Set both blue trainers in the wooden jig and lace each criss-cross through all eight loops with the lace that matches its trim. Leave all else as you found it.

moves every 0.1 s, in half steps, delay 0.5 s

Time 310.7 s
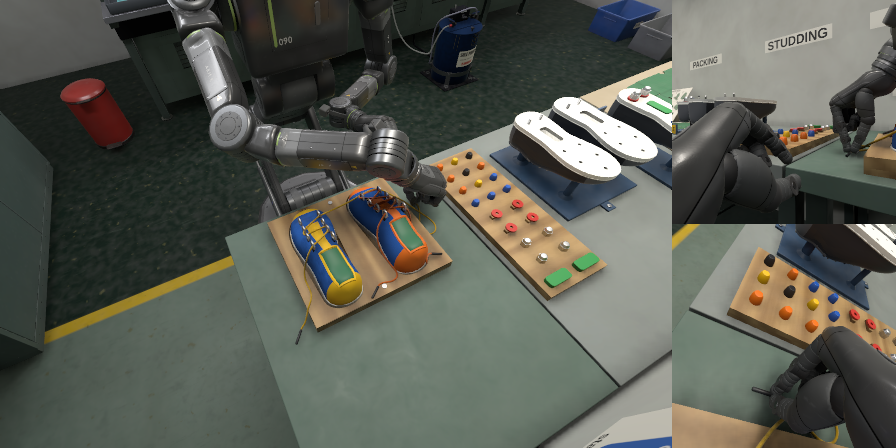C552 R543649379498600509596500527000t514538624i519549625m506543569r490541561l478540555e448607389 L530649421532543415429570509004t515467624i516440625m506456575r490460566l479461559e534651534

R493502510500518500500t501507499i500498499l501501499
R489500519500528500500l501500500
R484500528500536500500t502508498i500497499m500500501r500499501l500499501
R482500533500538500500t502508498i500498499
R482502536500540500500t502509498i500497499
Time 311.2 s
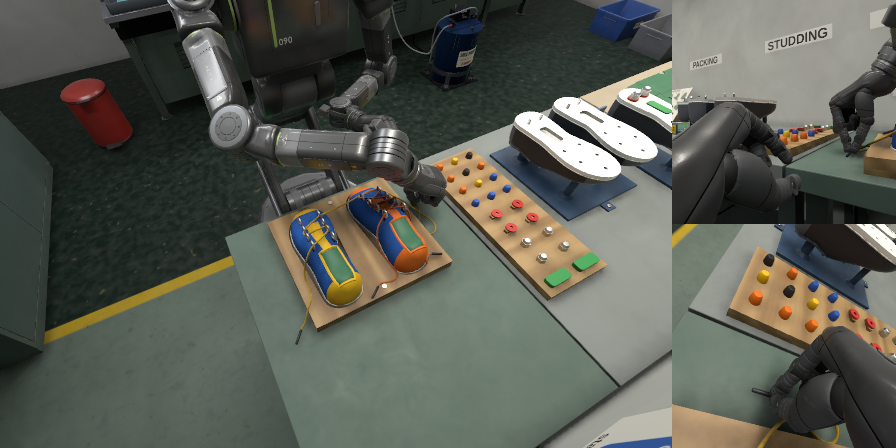C552 R543649379498600509597500525000t514538624i518547624m506544567r490542559l478540554e448607389 L530649421532543415429570509004t515467624i516440625m506456575r490460566l479461559e534651534

R484502537500540500500t503510498i501495498m500500499r500501499
R484502537500540500500l501501499
R482502538500540500500
R482502538500542500500r500500499
R482502536502540501500m500500499
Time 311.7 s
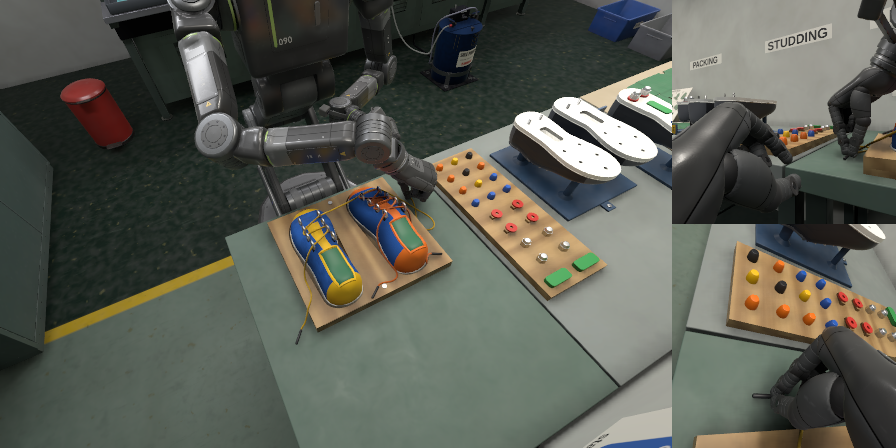C552 R540649386500600509600500496000t512538625i518547624m506544567r490541560l478540554e438611388 L530649421532543415429570509004t515467624i516440625m506456575r490460566l479461559e534651534

R482500536502540501500
R482502536500540500500
R482502536500542500500i500493497
R484502537500542500500
R485502535499540502500
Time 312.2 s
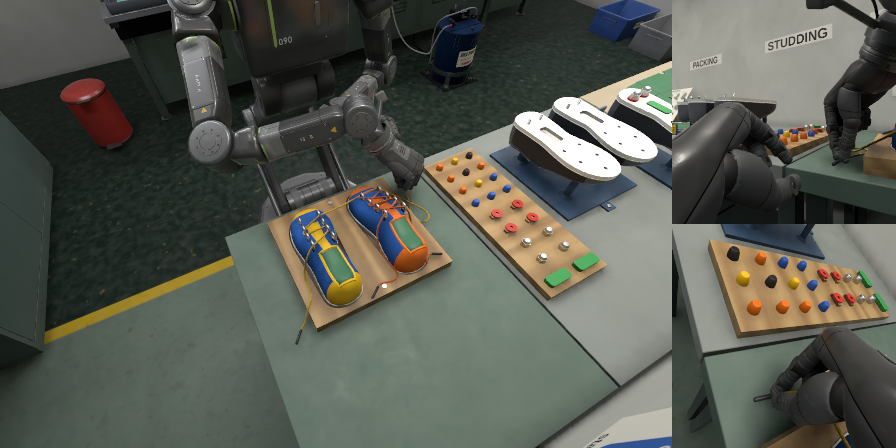C552 R536649395504600508592500462000t512541625i518548625m506544566r490542558l479541553e434616390 L530649421532543415429570509004t515467624i516440625m506456575r490460566l479461559e534651534

R486500529499536502500
R490502520502526501500
R495502511502516501500
hold
hold
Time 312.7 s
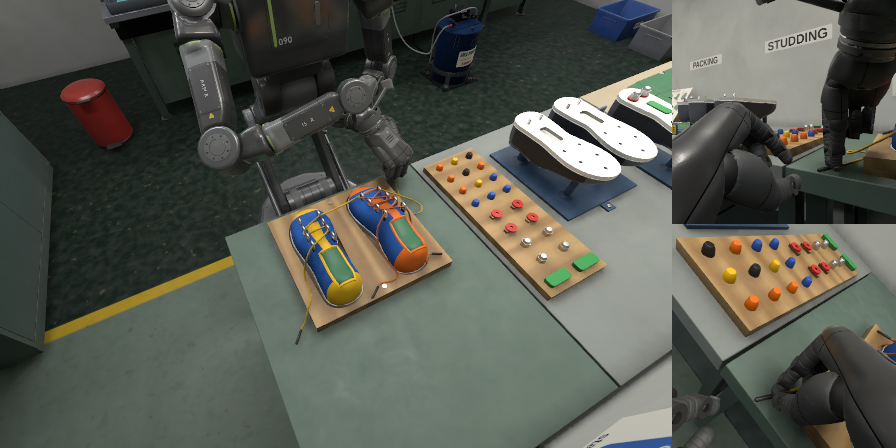C552 R532649403507600506573499432000t511541625i517549625m506544565r490542558l479541553e437623395 L530649421532543415429570509004t515467624i516440625m506456575r490460566l479461559e534651534

hold
hold
hold
L499500493503496499500
L499502484503490499500
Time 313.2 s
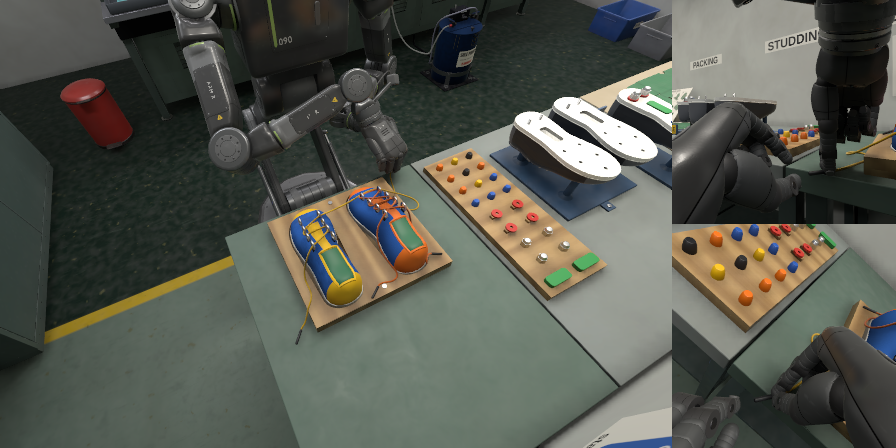C552 R530649406507600506564500423000t511541625i517548624m506544565r490542558l479541553e439625397 L530649421532543415429570509004t515467624i516440625m506456575r490460566l479461559e534651534

L501508471500486500500
L502510463500486500500
L503510466
L502508474
R500500500 L502506483
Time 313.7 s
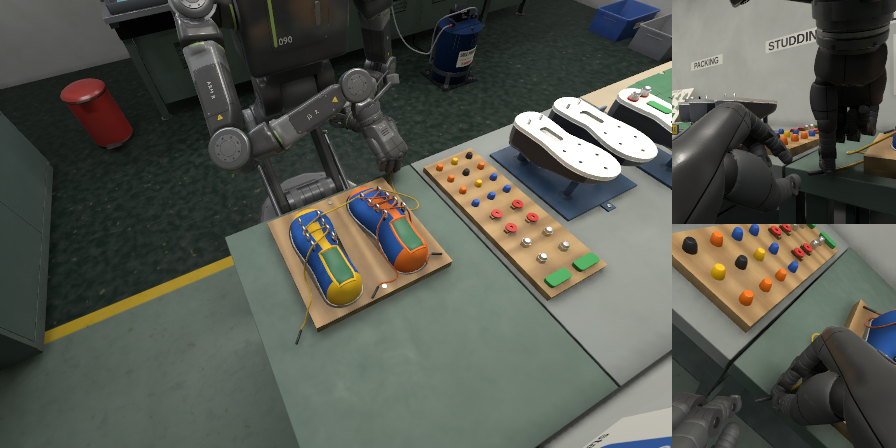C552 R530649406507600506564500423000t511540625i517548624m506544565r490542558l479541553e439625397 L530649420534543417429570507004t515467624i516440625m506456575r490460566l479461559e532652532

L501502489
R500502500
R500502500
L500498500
hold
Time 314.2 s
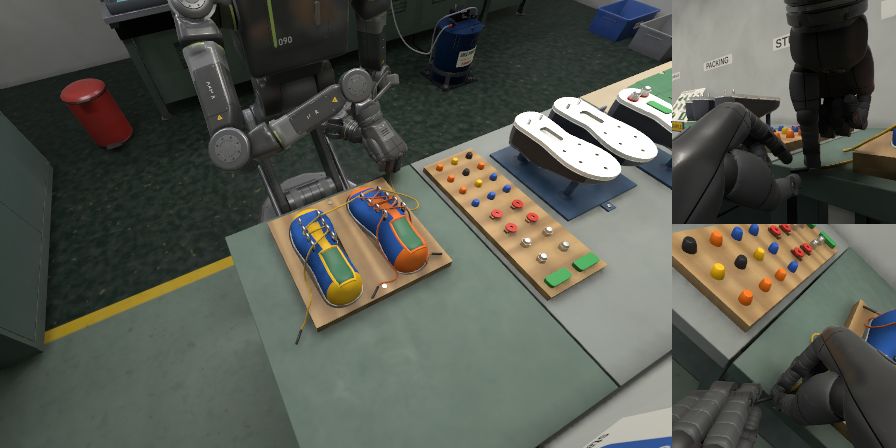C552 R530649406507600506564500423000t512541625i517547624m506544565r490542558l479541553e439625397 L531651413539543419429570503004t515467624i516440625m506456575r490460566l479461559e527655524

hold
L500500500500498500500
hold
hold
L503498499
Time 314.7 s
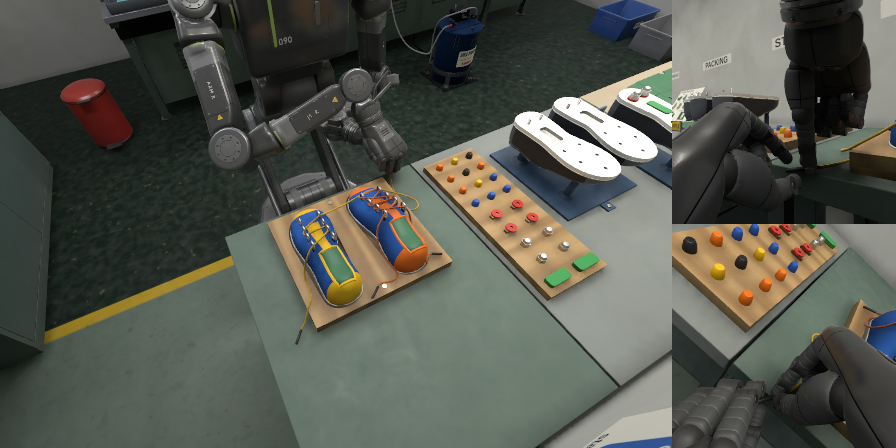C552 R530649406507600506564500423000t511541624i518547624m506544565r490542558l479541553e440625397 L531651413539543419429570503004t515467624i516440625m506456575r490460566l479461559e527655524

Lt500495500i500504500
hold
Lt500495500i500505500
Lt500501500i501505500
Li501505500
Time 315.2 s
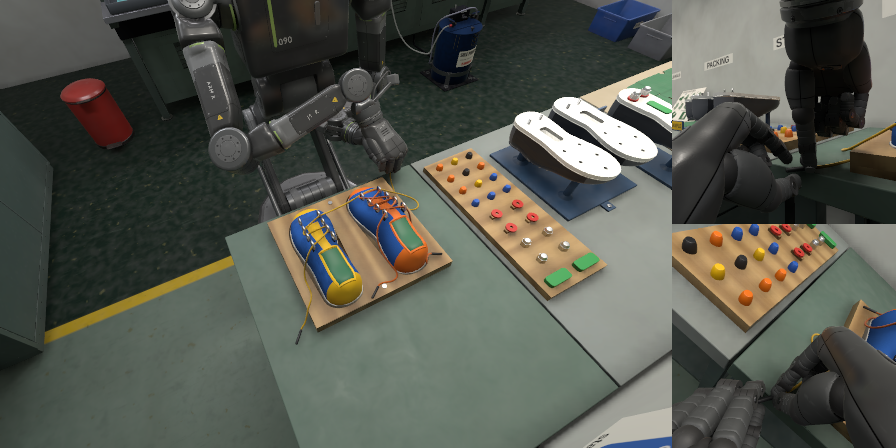C552 R530649406507600506564500423000t511541624i518547624m506544565r490542558l479541553e440625397 L531652413540543419429570502004t515467624i516440625m506456575r490460566l479461559e527655524

Lt500498499i500502499
Lt501492498i501505498m500500498r500500498l500500499
L498500499t501491498i501505498m500500497r500500497l500500497
Lt501493498i501505498m500500497
Li501506498m500500497r500500497l500500498
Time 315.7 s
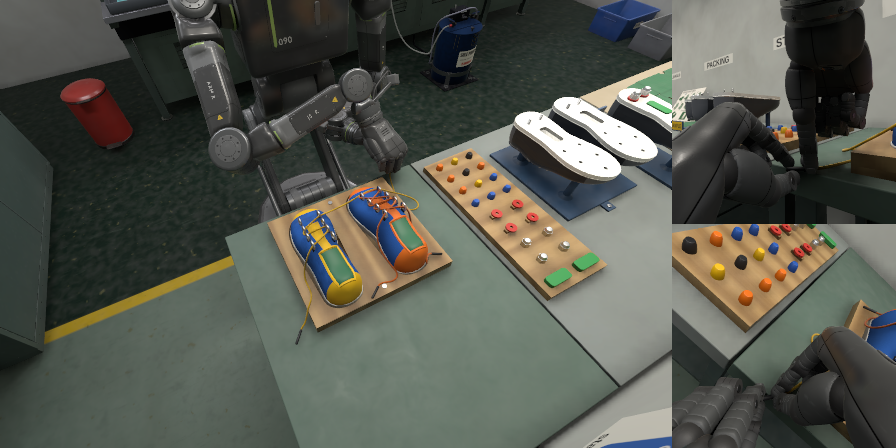C552 R530649406507600506564500423000t510540625i518547624m506544565r490542558l479541553e440625397 L531651413540543419429570502000t515465625i517446626m506456575r490460566l479461559e527655523

Lm500500497r500500497l500500498
Lm500500497l500499498
Lt500495499m500500497r500499498l501499498
hold
Lm500500497r499499498l500499498
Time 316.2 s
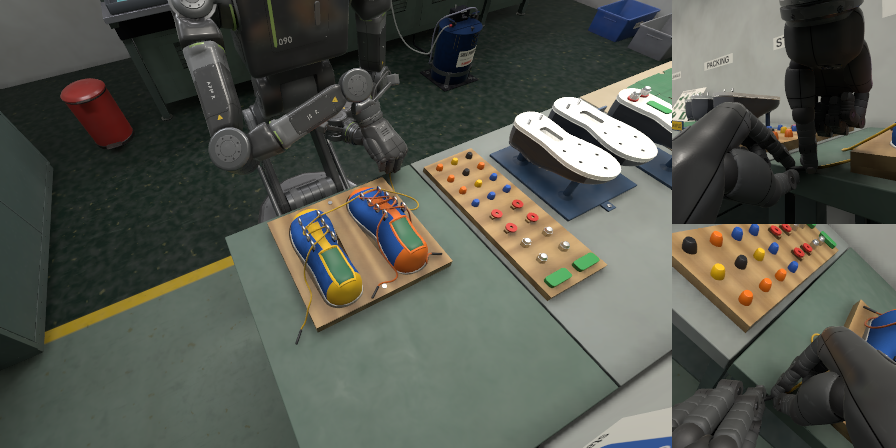C552 R530649406507600506564500423000t510540625i518547624m506544565r490542558l479541553e440625397 L531652412540543419429570502000t515462624i517446625m506456571r490460563l479461556e527655523

hold
hold
hold
hold
hold
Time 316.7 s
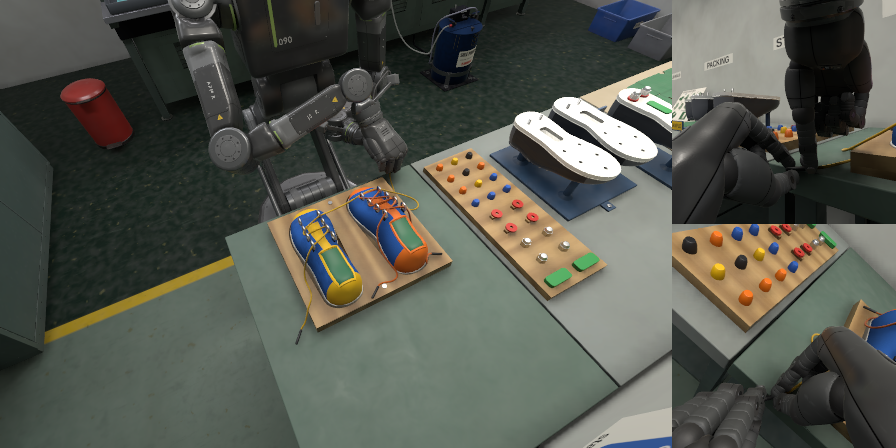C552 R530649406507600506564500423000t510540625i518547624m506544565r490542558l479541553e440625397 L531652412540543419429570502000t515462624i517447625m506456567r490459559l479459554e527655523

R499492497
R499484493
R497470488t505505499i500499500m500500502r500500501l500500501
R496460485t505498499i499507501m500500506r500499505l501499504 L500496500
R497464488t505493500i498512501m500500506r500499504l500499503 L500486500
R496478494m500500506 L500472500500502500500
R495478493500504496500m500500504r500500502l500500502 L500452496503508499500t502494498r500499500
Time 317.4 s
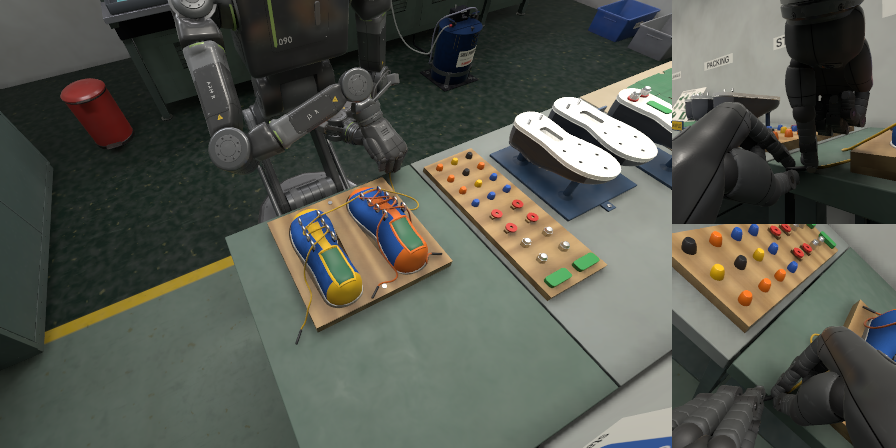C552 R530648405507600506564500423000t510540625i518547624m506544565r490542558l479541553e440624397 L531652412540543419429570502000t515462624i517447625m506456565r490459558l478459553e527655523

R490464488503508490500m500500502 L499434488505516498500e525498494
R478446481504514482500r500500502 L499426475508532497500
R469436472507520477500i500501500r500500502l500500501e464494487 L498428463512546497500
R463438466509524473500 L498436459515554496500
R464448465508524470500r500499501 L497448456515558496500e614470467
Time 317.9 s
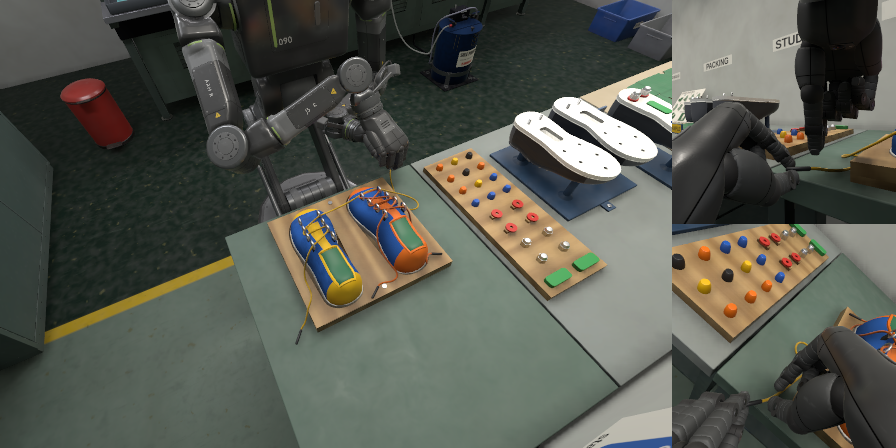C552 R529641403508600506563500422002t515534624i516559625m506544574r490541563l478540557e440621395 L531647412538544419429570504000t515462624i517447625m506456565r490459558l478459553e527655524

R463470466508524470500l500499501 L497468456516558494500e630456461
R463488466509524469500 L498484454516558494500e636440459
R465498467508524470500 L497494456515556496500e627428458
R468500471509522473500l501500500 L498496459514550498500e613422460
R477500480507516481500 L501498471512536499500e578438469
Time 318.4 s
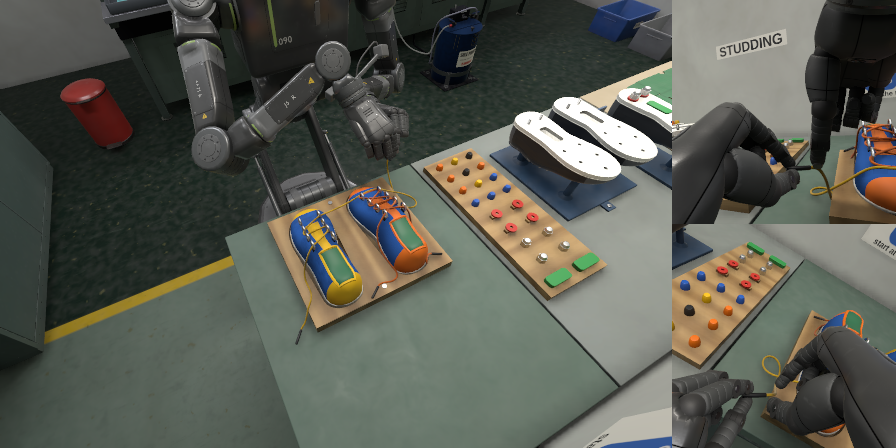C552 R523626396529595508548493413003t515534624i516560625m506544574r490541566l478540559e431621393 L529631403507552415439570538000t515462624i517447625m506456565r490458558l478459553e546651519

R486500489503508490500 L502498483507520499500e545460482
R493500496500504496500 L501502494504510500500
hold
L500500500500500500500
hold
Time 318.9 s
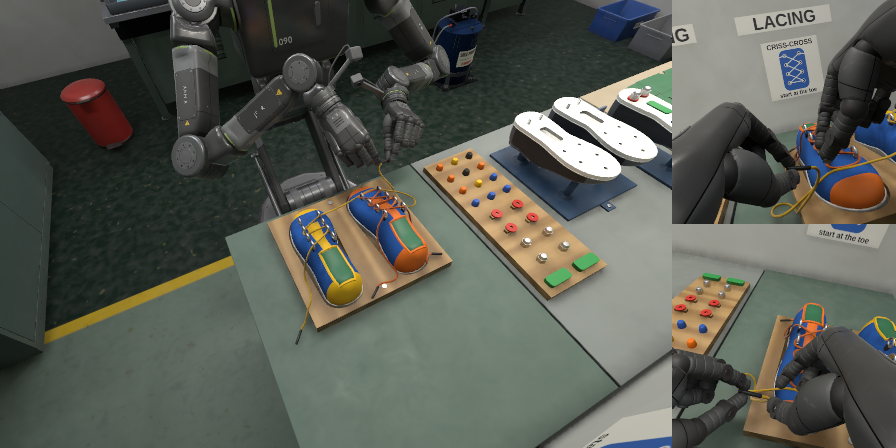C552 R516625388552585507528490405003t515534624i516560625m506544574r490540566l479539559e417628397 L527628393474562426465565568000t516462624i517447625m506456565r490458558l478459553e574635509

hold
B500497500
B500487501
B500473501
B500458502
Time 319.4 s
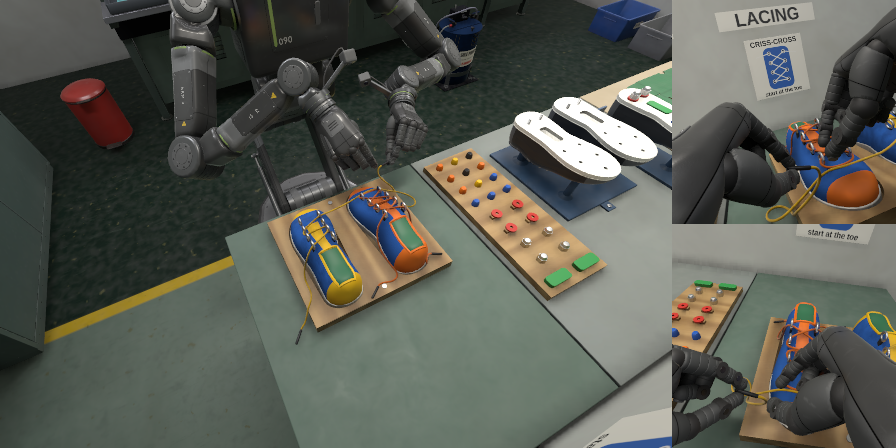C552 R515625388554584506526490404003t515534624i516560625m506544574r490540566l479539559e416629398 L527629393471564429468564570000t516462624i517447625m506456565r490458558l478459553e577633508

B499447502
B499440502
B499436502
B500437502
B500441502
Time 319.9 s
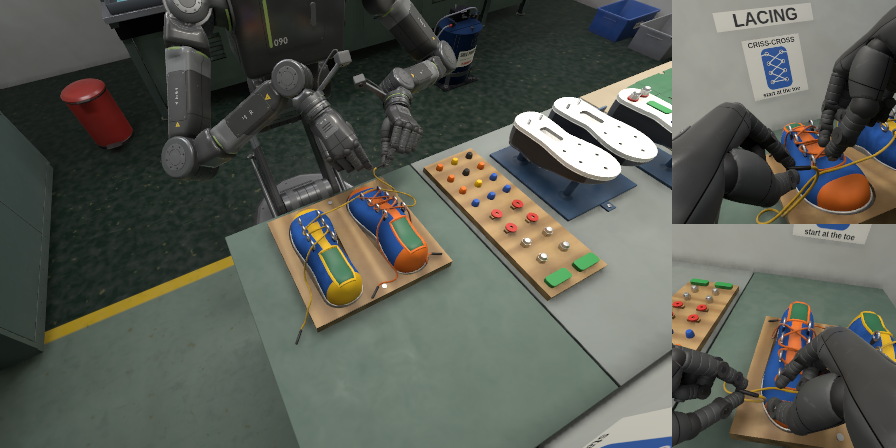C552 R508625384553584506527490404003t515534624i516560625m506544574r490540566l479539559e407628393 L520629389471563428468564570000t515462624i517447625m506456565r490458558l478459553e568633503

B500449502
B500459502
B500472501
B500487500
hold
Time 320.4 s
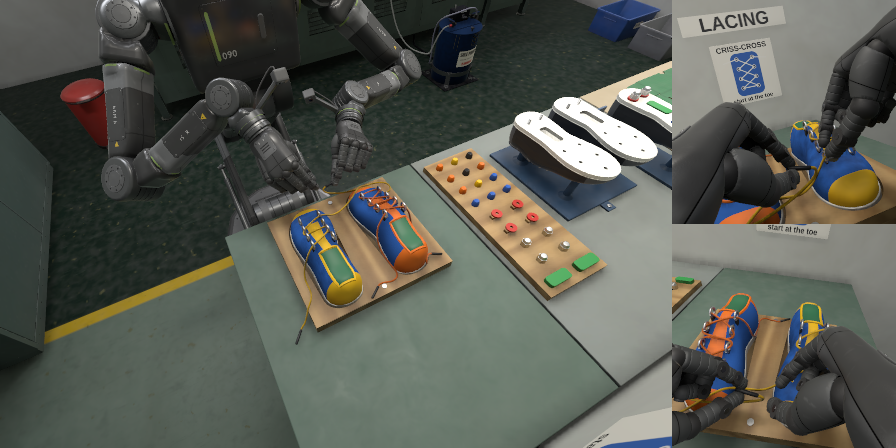C552 R478625370554584506527490404003t515534624i516560625m506544574r490540566l479539559e379629379 L491629375472564428467564570000t516462624i517447625m506456565r490458558l478459553e539633491

hold
L501498503
Lt500494498
hold
hold
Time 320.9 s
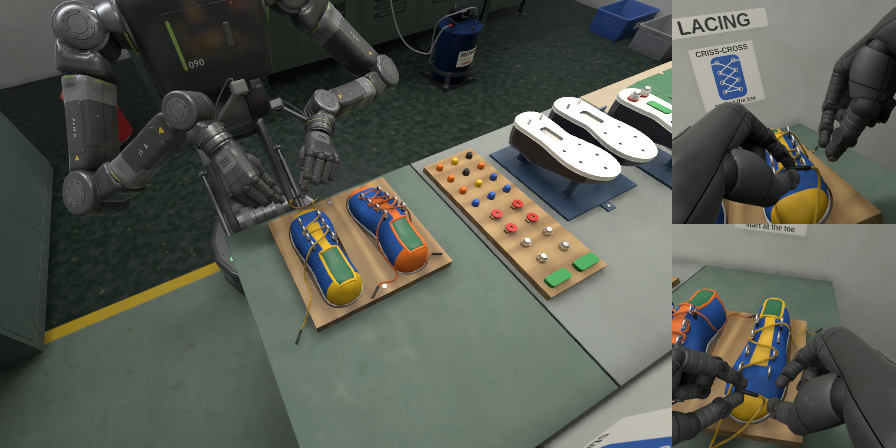C552 R467625364554584507528490405003t515534624i516560625m506544574r490540566l479539559e369629373 L480629369472564428467564570000t516462624i517447625m506456565r490458558l478459553e528633486

hold
hold
hold
hold
hold
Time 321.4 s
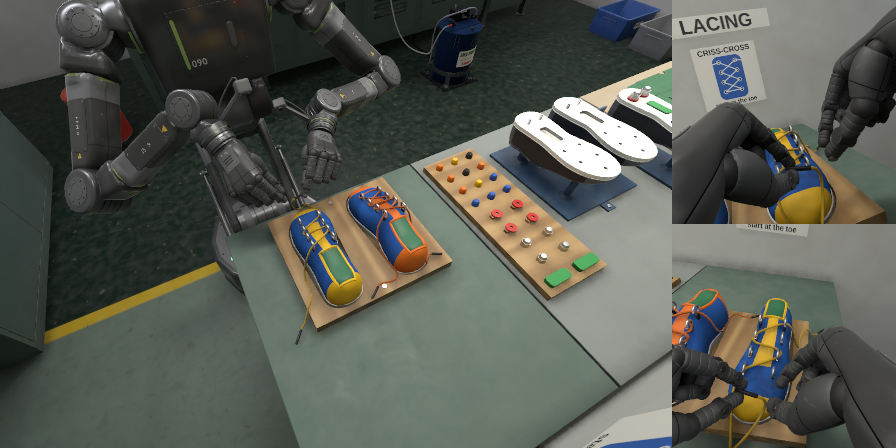C552 R468625365554584507528490404003t515534624i516560625m506544574r490540566l479539559e368629373 L480629370472564428467564570000t515462624i517447625m506456565r490458558l478459553e528633486

hold
hold
hold
hold
hold
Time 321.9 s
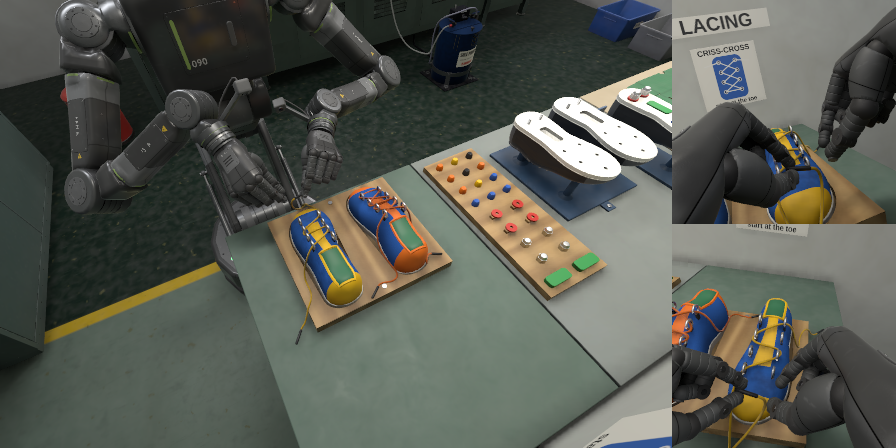C552 R468625365554584507528490404003t515534624i516560625m506544574r490540566l479539559e368629373 L480629370472564428467564569000t515462624i517447625m506456565r490458558l478459553e528633486

hold
R504502502502500496500
R507506504503500495500
R517514506504498493500
R523518507504498493500
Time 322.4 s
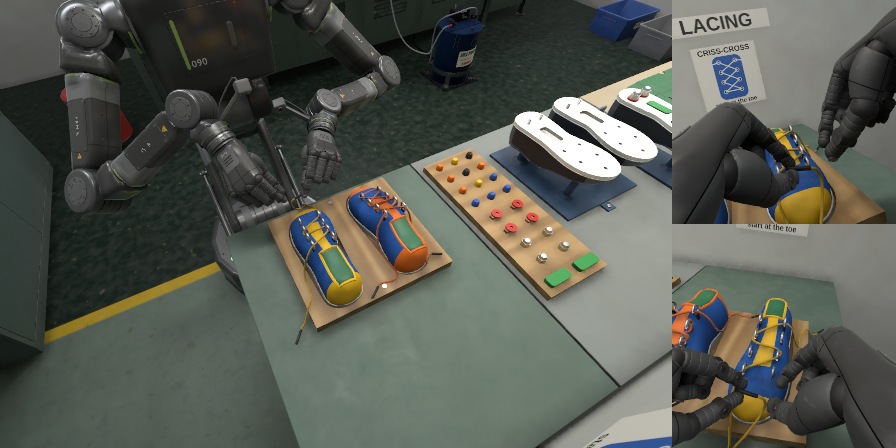C552 R468625365554584507528490405003t515534624i516560625m506544574r490540566l479539559e368629373 L480629370472564428467564570000t515462624i517447625m506456565r490458558l478459553e528633486

R523518507
R517512506
R511508505
R505504503
hold
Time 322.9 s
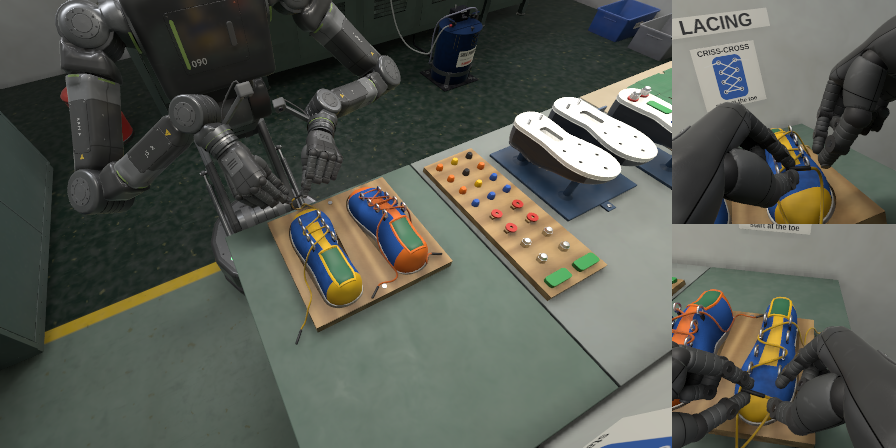C552 R471628366557582509528491405003t515534624i516560625m506544574r490540566l479539559e369631375 L480629370472564428467564570000t515462624i517447625m506456565r490458558l478459553e528633486

hold
R500498500
hold
hold
Rt500505500i501496500
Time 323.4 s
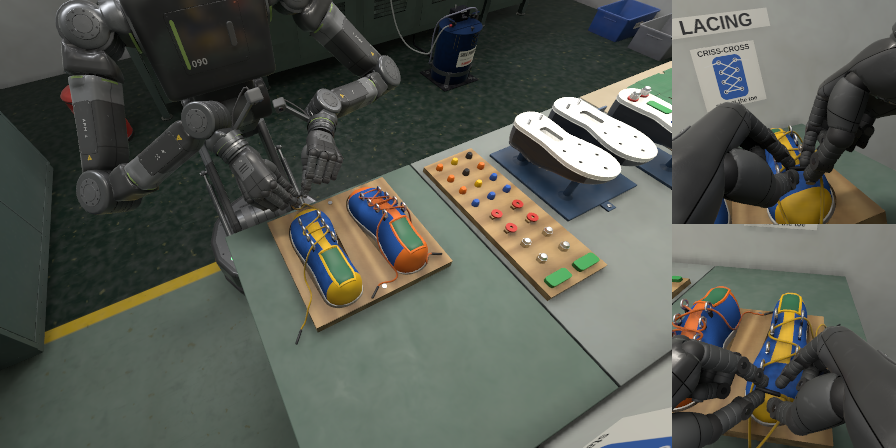C552 R474630366558581509528491404003t515534624i516560625m506544574r490540566l479539559e371632377 L480629370472564428467564569000t515462624i517447625m506456565r490458558l478459553e528633486

hold
Rt500505500i500495500
Rt500502500i500495500
Rt500500499i500495500
Rt500504499i500497499
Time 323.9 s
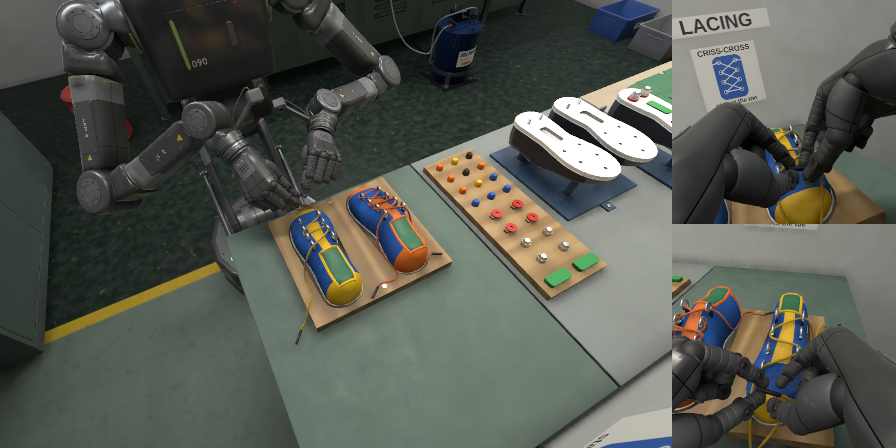C552 R475630366558581509528491404002t515535625i516559626m506544574r490540566l479539559e371632377 L480629370472564428467564569000t515462624i517447625m506456565r490458558l478459553e528633486

Rt501509497i501494497m500500498r500501498l500500498
Ri501495497m500500497r500500497
Rt501511497i501494497m500500497r500500497l500500497
Rm500500497r500500497
Rt501512498i501493498m500500497r500500497l501501498
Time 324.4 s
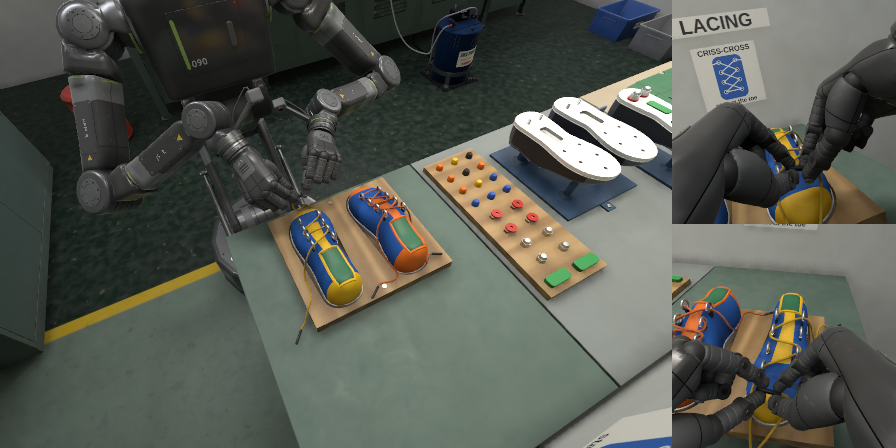C552 R475630366558581509528491404000t515537625i516554626m506544574r490540566l479539559e371632377 L480629370472564428467564569000t515462624i517446625m506456565r490458558l478459553e528633486

Rm500500497r500500497l501501498
hold
Rt501512496i501492497m500500497r500501498l500501498
hold
Lt501495498i500505498
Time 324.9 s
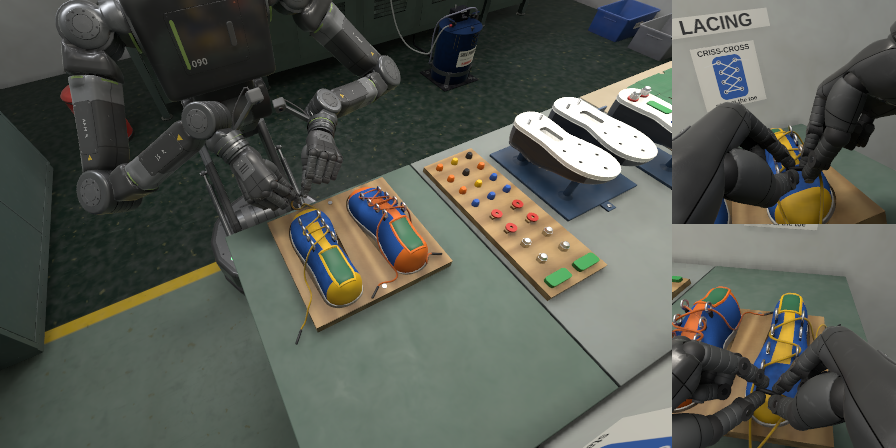C552 R475630366558581509528491404000t515537625i517552626m506544569r490540562l479539556e371632377 L480629370472564428467564570000t515462624i517447625m506456565r490458558l478459553e528633486

Rt501511497r499501499 Lt501497499i500502499
Lt499500500i501500500
Lt500501500i501499500
L500496504t500502500i500499500
L504490511t500502500i499498500
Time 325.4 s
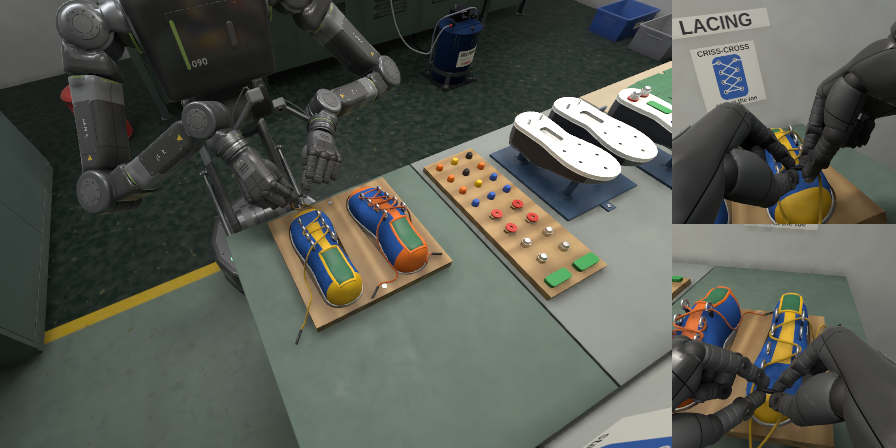C552 R475630366558581509528491405000t514539625i516554626m506544566r491541559l479541553e371632377 L480629370472564428467564569000t515462624i517446625m506456565r490458558l478459553e528633485

R496498500 L511482519t500503500i499497500
R490498493493500505500 L514482507497498496500t500502500
R483498485487500513500 L512490481495496493500i499497500m500500502r500500502l500500502
R479498476480500521500 L506498458494496490500m500500505r500501505
R473498469478500527500 L502504452495496488500l501502503
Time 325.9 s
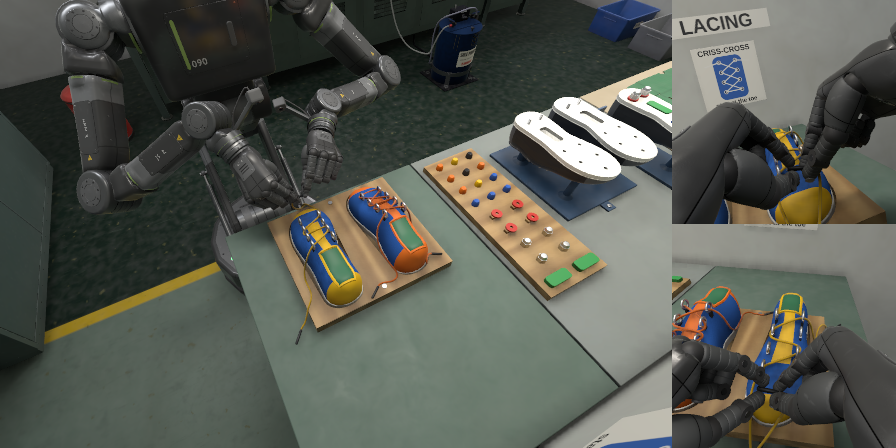C552 R475630366558581509528491404000t514540625i516554626m506544565r490542558l479541553e371632377 L481628370472564428467564570000t515464624i517444626m506456565r490458558l478459553e528632486

R475500465478502525500 L500504464496496491500i500499500m500499504r500501504l501502504
R482502469481502520500 L499502484m500500502r500501503l500501502
R494506472487500513500e498482486 L499498497m500500502r500500502l500500502
R504510470e499486488 L499496502m500500502r500500501l500500502
R510512471 Lm500500502r500500501
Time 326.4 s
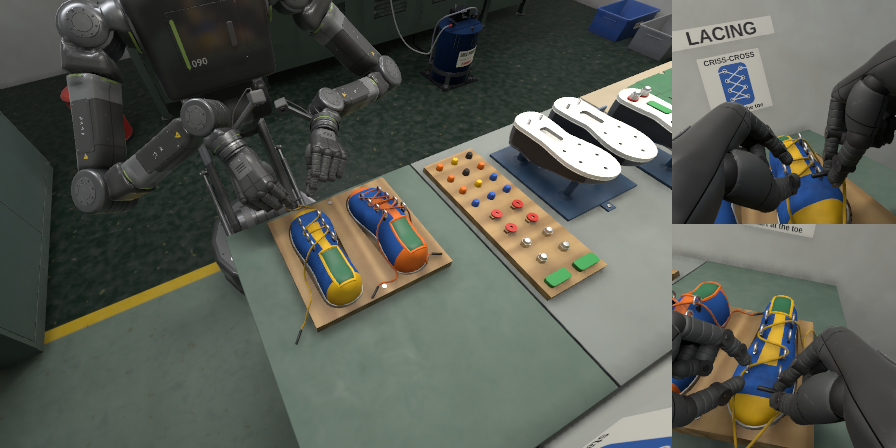C552 R470630361546589499530483406000t514540625i516554626m506544565r490542558l479541553e371628373 L483627365478562425469568566003t515466624i516440626m506456569r490459563l478459555e528633482

R511512474 Lm500500502
R510508485503498495500
R507506495507496486500
R506506501511494479500
R505504503514492473500
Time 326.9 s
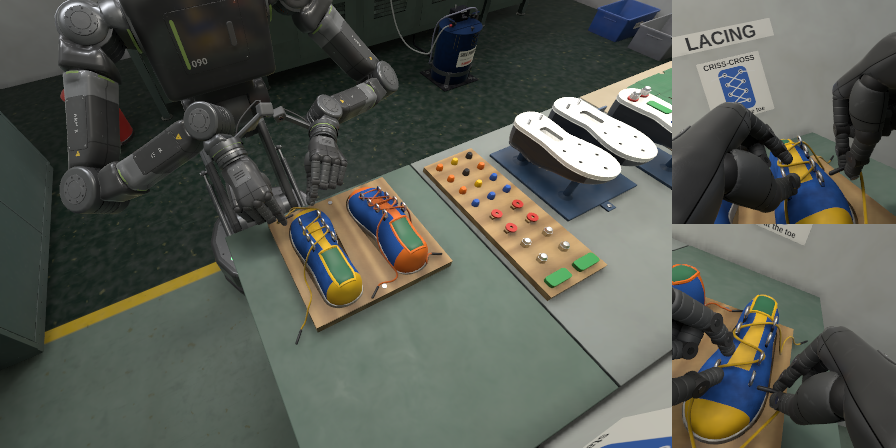C552 R469633353537592490532477408000t514540625i516554626m506544565r490542558l479541553e371625370 L484627363480562424470570565003t515466624i516440626m506456573r490460566l478461559e526634481

R507504504516490472500
R509500505517488471500
R509498505516490472500
R504498504514492478500
R501498503507496486500
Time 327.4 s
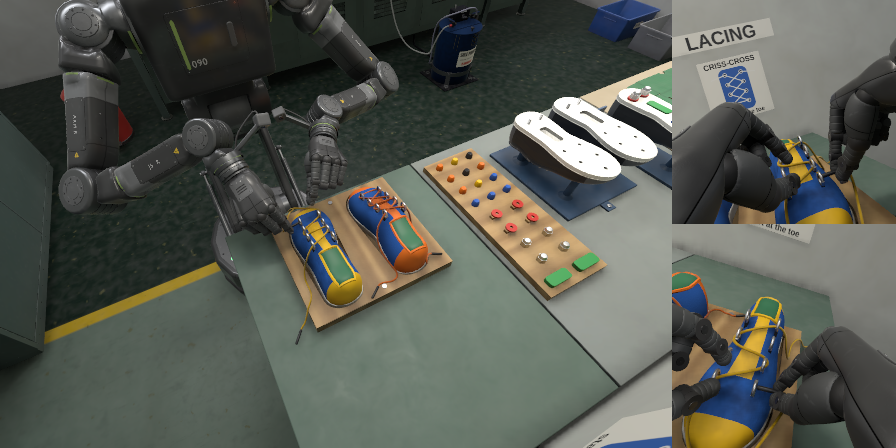C552 R472635351549587498533480408000t514540625i516554626m506544565r490542558l479541553e366627372 L484627363480562424470570565003t515466624i516440626m506456574r490460566l478461559e526634480

R501498503503498495500
hold
hold
hold
hold
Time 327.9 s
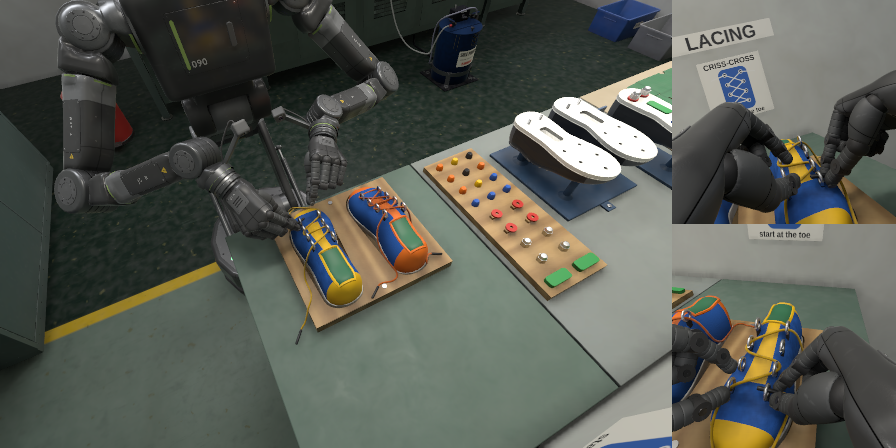C552 R474635353565575512536484408000t514540625i516554626m506544565r490542558l479541553e360631376 L484627363480562424470570565003t515466624i516440626m506456574r490460566l478461559e526634481

hold
hold
hold
hold
R499500502502500496500 L498498499505498503500
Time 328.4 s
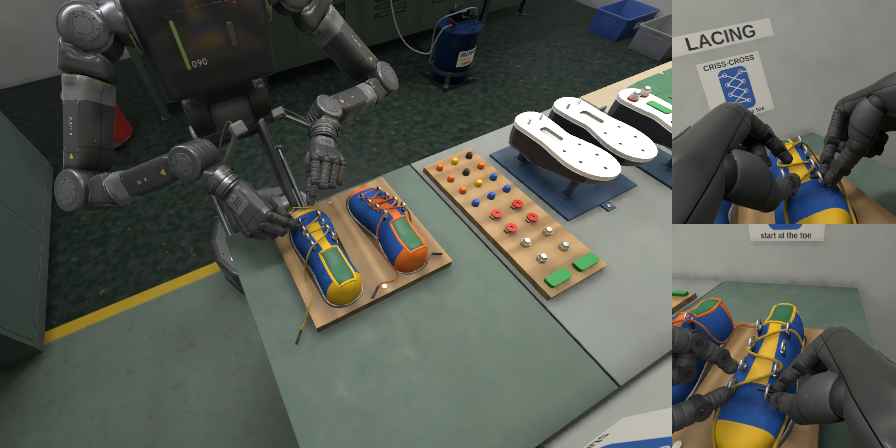C552 R474635353565575513536484408000t514540625i516554626m506544565r490542558l479541553e360631376 L484627363480562424470570565003t515466624i516440626m506456574r490460566l478461559e526634481

R499500502504502493500 L498500495512494506500
R499500502504502493500e490504506 L494502490523492512500e510484458
R499500502504502493500e491502504 L491506487531490514500
R499500502 L492506485535490515500
L492508485535490515500
L494508486533490514500
L492508485532490512500
L492508485524492510500
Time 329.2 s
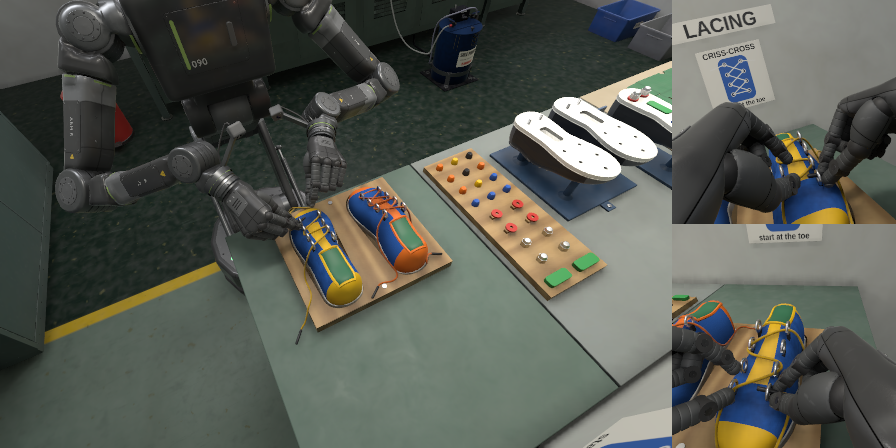C552 R475635353568572513535484408000t514540625i516554626m506544565r490542558l479541553e359631377 L483628362479569431463560571003t515466624i516440626m506456574r490460566l478461559e528632473

L491508487513496505500
L496508491505498503500
L496504496
hold
hold
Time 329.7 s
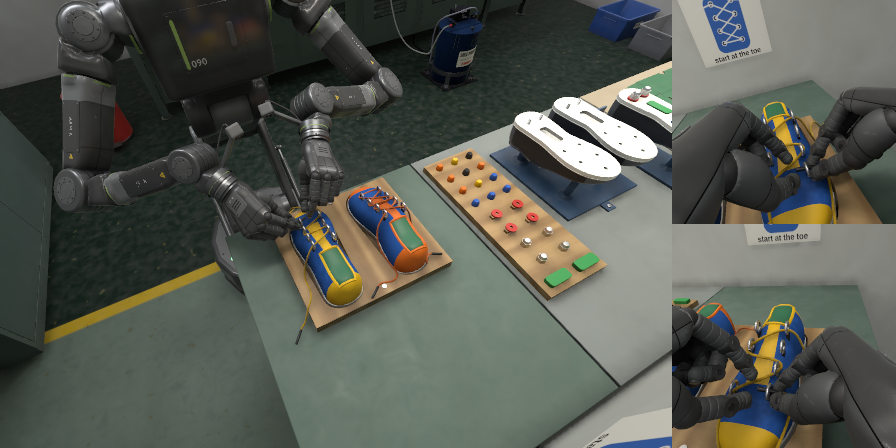C552 R475635353569571514534485407000t514540625i516554626m506544565r490542558l479541553e358631377 L481631358475583451451532581003t515466624i516440626m506456574r490460566l478461559e525630459

hold
hold
hold
L501498503
hold
